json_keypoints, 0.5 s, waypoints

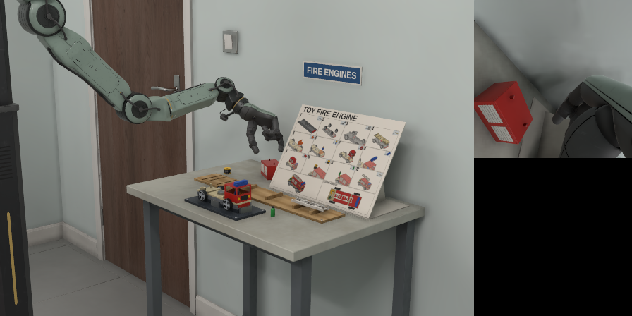R 753 -255 111, -26 -58 -77, 91 -42 1, 45, tips 19 13 149, 19 100 150, 8 52 89, -13 48 79. Base. Camera -821 -1955 648, 63 74 -24, 76 -65 0
{"arm": {"points": [784.3, -185.3, 203.4, 724.0, -241.5, 110.4, 782.7, -268.4, 111.0], "thumb": [19.2, 12.5, 148.5], "index": [19.4, 99.9, 150.1], "middle": [7.9, 52.4, 89.5], "ring": [-13.3, 48.3, 79.4]}, "base": [0.0, 0.0, 0.000]}

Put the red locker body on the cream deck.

{"arm": {"points": [822.5, -165.6, 174.1, 761.3, -217.6, 79.2, 818.8, -246.9, 80.2], "thumb": [19.0, 13.0, 148.5], "index": [19.5, 100.1, 150.1], "middle": [7.9, 52.4, 89.6], "ring": [-13.4, 48.3, 79.0]}}
